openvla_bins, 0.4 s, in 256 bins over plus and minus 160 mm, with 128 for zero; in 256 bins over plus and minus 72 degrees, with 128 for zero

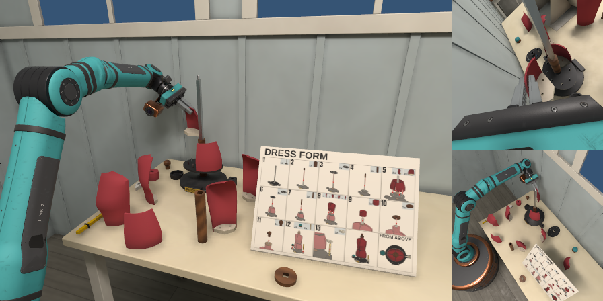R -147 -168 1232, 77 64 -5, -53 60 -60, 7. Base. Camera 582, -2 -93 -37

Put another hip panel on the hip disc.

177 174 107 122 131 130 0 128 128 128
